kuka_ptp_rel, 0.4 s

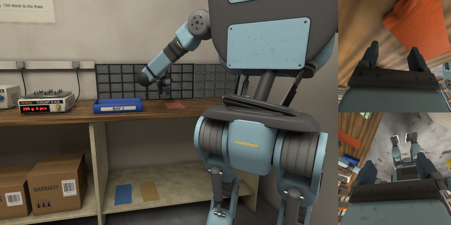R joints 132 1 -96 73 -49 97 -108, 502 97 1495, 0 0 -100, 0 -100 0, 94. L joints -3 54 19 81 54 -98 -28, 425 764 941, -1 -4 -100, -17 -98 5, 70. Torso joints 411. Camera -863 -145 1162, 81 54 -23, 56 -83 0

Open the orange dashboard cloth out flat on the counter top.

R: PTP_REL {A1 -0.04, A2 -0.06, A3 -0.02, A4 -0.10, A5 -0.02, A6 0.02, A7 -0.05}
L: PTP_REL {A1 -2.20, A2 -0.99, A3 3.44, A4 1.37, A5 -1.33, A6 -0.15, A7 6.63}
